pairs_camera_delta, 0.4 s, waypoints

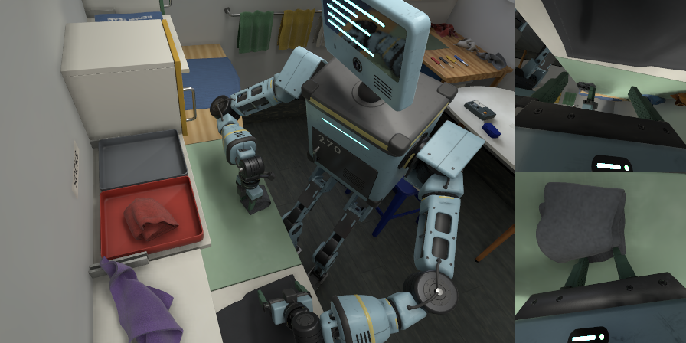R -40 121 1208, -10 65 75, 56 66 -50, 45. L 67 362 937, -26 -12 96, -96 14 -25, 110. Base. Camera 1012, 10 -65 -75

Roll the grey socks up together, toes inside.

R: position x=-1 y=+3 z=+3 | base forward=+0 left=+0 turn_left=+0.0
